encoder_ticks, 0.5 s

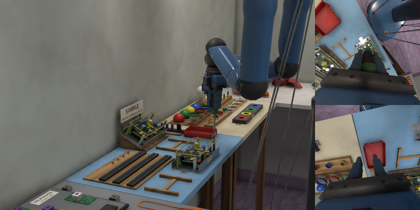R joints 3 -2 100 0 -98 -8, 423 -230 125, 0 0 -100, -10 100 0, 32. L joints -44 -2 114 0 -112 96, 318 -15 203, 0 0 -100, -78 62 0, 31. Torso joints 840. Base. Camera -392 1637 650, 49 -84 -24, -86 -50 -1
2077,2024,3188,2051,931,1955,32,1546,2025,3348,2048,770,3135,31,840,0,0,2048

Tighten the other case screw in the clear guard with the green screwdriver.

2077,2025,3187,2051,931,1954,32,1547,2024,3341,2049,777,3566,0,840,0,0,2048
